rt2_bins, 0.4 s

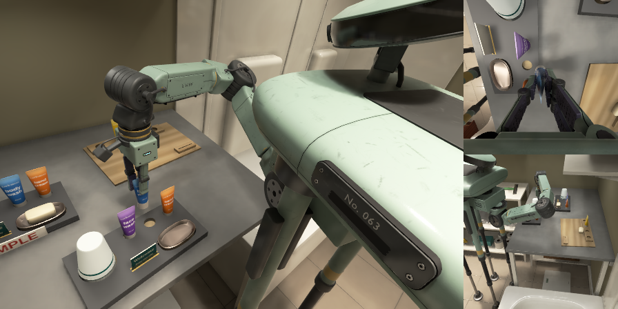R 384 333 963, 1 0 -100, 93 36 1, 16. Base. Camera -92 371 1408, 70 -41 -58, -40 -90 14

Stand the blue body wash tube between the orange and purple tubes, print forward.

0 103 120 116 128 128 128 235 128 128 128
